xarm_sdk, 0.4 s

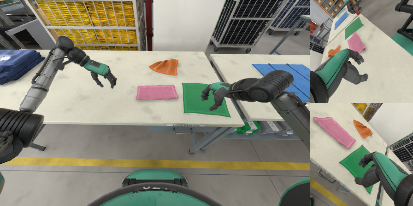R 420 -235 920, 1 0 -100, 99 17 1, 42, tips 15 18 124, 24 75 126, 6 75 125, -10 40 66, -21 39 60. L 556 265 898, -1 -1 -100, 0 100 -1, 42, tips 15 -19 124, 24 -75 126, 6 -75 125, -10 -41 66, -21 -39 60. Base. Head 0 45. Camera 136 6 1283, 61 0 -79, 0 -100 0
right.set_servo_cartesian([419.6, -234.7, 920.4, 179.7, 0.2, 99.7])
right.set_gripper_position(372)
right.move_thumb(15.0, 18.2, 124.3)
right.move_index(23.6, 75.0, 125.6)
right.move_middle(6.1, 75.4, 125.3)
right.move_ring(-9.7, 39.8, 66.4)
right.move_little(-21.1, 39.4, 59.8)
left.set_servo_cartesian([556.1, 264.9, 898.5, -179.3, -0.6, 179.8])
left.set_gripper_position(370)
left.move_thumb(15.1, -18.5, 124.4)
left.move_index(23.6, -75.4, 125.5)
left.move_middle(6.4, -75.3, 125.0)
left.move_ring(-10.0, -40.6, 65.7)
left.move_little(-21.0, -39.0, 59.5)
base.move(0.0, 0.0, 0.0)
head.move(0.1, 44.6)

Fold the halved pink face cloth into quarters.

right.set_servo_cartesian([420.3, -239.0, 918.9, 179.6, -0.2, 99.7])
right.move_thumb(15.0, 17.5, 124.5)
right.move_index(23.6, 74.9, 125.6)
right.move_middle(6.2, 75.9, 125.2)
right.move_ring(-9.8, 39.7, 66.4)
right.move_little(-21.3, 39.4, 59.5)
left.set_servo_cartesian([556.3, 260.5, 899.5, -179.7, -0.7, 179.7])
left.move_thumb(14.9, -18.7, 124.4)
left.move_index(23.9, -74.6, 125.5)
left.move_middle(6.5, -75.6, 124.9)
left.move_little(-20.7, -38.9, 59.6)
base.move(20.9, -100.8, 0.0)
